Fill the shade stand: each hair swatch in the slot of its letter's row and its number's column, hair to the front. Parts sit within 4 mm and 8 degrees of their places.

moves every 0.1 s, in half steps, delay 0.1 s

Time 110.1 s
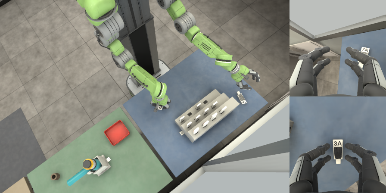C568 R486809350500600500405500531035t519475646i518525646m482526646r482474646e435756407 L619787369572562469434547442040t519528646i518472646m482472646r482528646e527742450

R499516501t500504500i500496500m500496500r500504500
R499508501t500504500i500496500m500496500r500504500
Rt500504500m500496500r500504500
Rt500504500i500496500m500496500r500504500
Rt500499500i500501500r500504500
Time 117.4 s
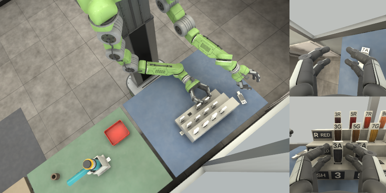C568 R553796351559499419419499441040t519472646i518528646m482528646r482472646e442774408 L619787369572562469434547442040t519528646i518472646m482472646r482528646e527750450

Re497516500 L499500501e502510496
hold
hold
hold
R493496507 L493500495514498509500
R485492514500502500500 L488500490526496517500
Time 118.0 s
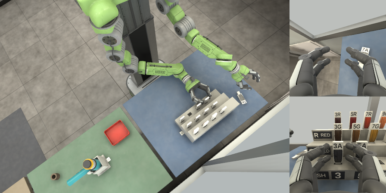C568 R553796351559499419419499441040t519472646i518528646m482528646r482472646e441776408 L619788369572563470434548442040t519528646i518472646m482472646r482528646e528750448

R471488516504504502500 L486494485532496520500
R457484512508508503500 L483496488533496524500
R439486502515514508500 L482492489530498527500
R428490490522516509500 L482490489529498528500
R418496473529516511500 L482492489526500531500
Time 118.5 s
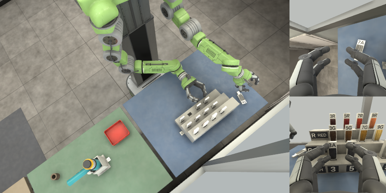C568 R542793353553509415415500447040t519472646i518528646m482528646r482472646e431775408 L615788366557582492425548454040t519528646i518472646m482472646r482528646e536739434

R411502454531514510500 L481494491523500533500
R406502445528512510500e466494507 L482500489518504535500e542464451
R405500441525510509500 L485504487511508536500e543480458
R405498438521510511500 L491518484504512537500e545492466
R406494434518512511500e481488520 L499530479497514535500e549490471
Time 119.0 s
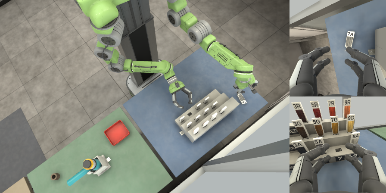C568 R518794340542535416410504457040t519472646i518528646m482528646r482472646e416772414 L610788363530595505412530464040t519528646i518472646m482472646r482528646e547731422

R412494431515514510500 L504548475494512535500e554496467
R417492425514516509500e502504520 L508554471495508532500e557494461
R424488418512518510500e515498513 L505548468496502525500e551492461
R428488414512520510500e525494504 L501540469498498518500e538492465
R434486408511520509500 L498528483498498510500
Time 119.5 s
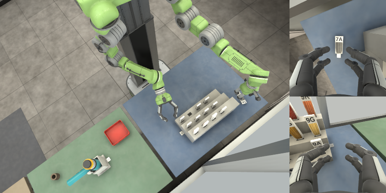C568 R496792320527550417405501469040t519472646i518528646m482528646r482472646e420771420 L610801355502600502405502470040t519528646i518472646m482472646r482528646e560729412

R441482404512522508500 L499518496497498503500
R455480411517522506500 L499508501
R471482421520520506500
R488484440518516505500
R499488460517510503500
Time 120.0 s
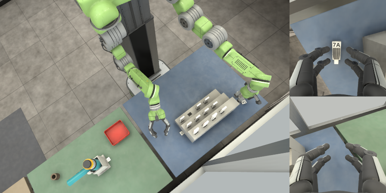C568 R483789297509562422401498486040t519472646i518528646m482528646r482472646e436770406 L610804354499600501405499469040t519528646i518472646m482472646r482528646e561730411

R501492480510506502500
hold
hold
hold
hold
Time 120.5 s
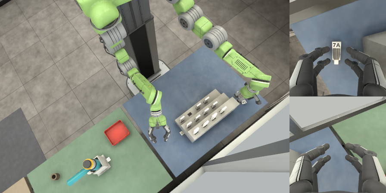C568 R483788294506567426401498490040t519472646i518528646m482528646r482472646e439769401 L610805354499600500405499469040t519528646i518472646m482472646r482528646e561730412

R500500500
hold
hold
L501512501499500499500
L504524502t500498500i500502500m500502500r500498500
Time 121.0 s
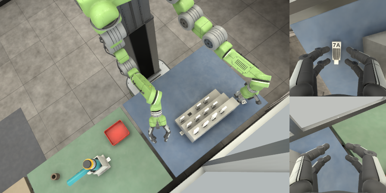C568 R483788293506567426401498490040t519472646i518528646m482528646r482472646e439769401 L610805353499600500405499469040t519528646i518472646m482472646r482528646e561730411

L503528503499500499500t500496500i500504500m500504500r500496500
L503524503i500504500m500504500
L500520503t500496500i500504500m500504500r500496500
L499512501t500496500i500504500m500504500r500496500
L499506501i500504500m500504500
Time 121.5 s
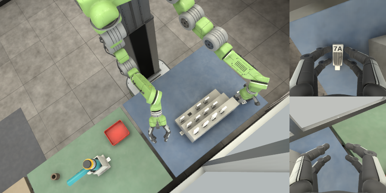C568 R484788294506567426401498490040t519472646i518528646m482528646r482472646e439769401 L611812353500600500405500469031t519523646i518477646m482477646r482523646e562731411

Lt500496501i500504501m500504501r500496501
Lt500496501i500504501
Lt500501500i500500501m500504500r500496500
Lt500496498i500506498m500506498r500495498
Lt500489495i500517493m500516494r500485494
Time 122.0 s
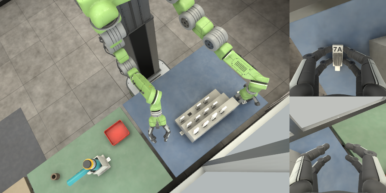C568 R483788294506567426401498490040t519472646i518528646m482528646r482472646e439769401 L612811353501600500405500469025t519521647i518479647m482480647r482521647e562731411

L496504504t500482493i500525489m500524490r500476490
L498496507499500499500t500481493i500526489m500525489r500475489
L500482508495498494500t500482493
L499462514486494488500m500525489
L493448522479490484500
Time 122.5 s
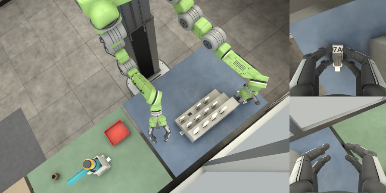C568 R484788293506567426401498490040t519472646i518528646m482528646r482472646e439769401 L612808354505600495406503467022t519519646i518481646m482481646r482519646e558736416

L485442531475488479500
L475442529471490478500
L461450525471490478500
L445454521471492478500
L434456514470494476500
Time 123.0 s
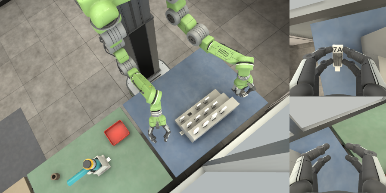C568 R483788294506567426401498490040t519472646i518528646m482528646r482472646e439769401 L605794360526592472411512457022t519519646i518481646m482481646r482519646e540751436

L426456508468496475500
L421456500467500476500
L420456490468502478500
Re497478503 L421458483468504478500e466518534
L422462477468506478500e455528558
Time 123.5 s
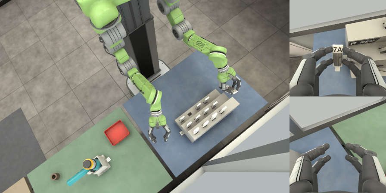C568 R483788294506567426401498490040t519472646i518528646m482528646r482472646e439768401 L585782359544574448414518452022t519519646i518481646m482481646r482519646e521761454

L420464473465508477500e459520559
L419470469465508477500
L418466461465510477500
L417470460467510479500
L411474457467512482500
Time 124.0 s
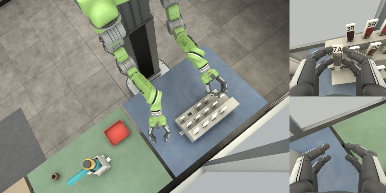C568 R483788294506567426401498490040t519472646i518528646m482528646r482472646e439767402 L565772349552545427415521452022t519519646i518481646m482481646r482519646e514766467

L406478454465512483500
L403484454467512485500
L400492454468510489500
L400510456469506496500
L404528461470502500500
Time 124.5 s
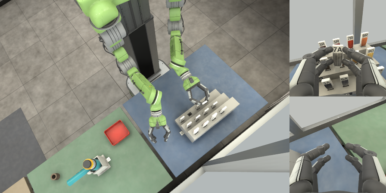C568 R483788294506567426401498490040t519472646i518528646m482528646r482472646e439767402 L539769336549516414413517454022t519519646i518481646m482481646r482519646e514771466

L425554474472496505500
L448574488474488507500
L474580502478484509500
L491570508483484508500
L500546508490490504500
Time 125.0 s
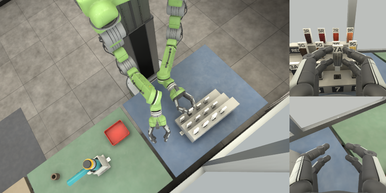C568 R483788293506567426401498490040t519472646i518528646m482528646r482472646e439767402 L527786333557501418418502443022t519519646i518481646m482481646r482519646e512776458

L500520506
hold
hold
hold
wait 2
L503500500
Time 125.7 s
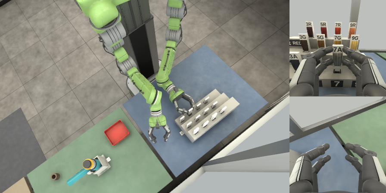C568 R483788293506567426401498490040t519472646i518528646m482528646r482472646e439767402 L527789334558500419419500442022t519519646i518481646m482481646r482519646e512776457

L503502497
L503506497
L501510501
L500514503
L499512501
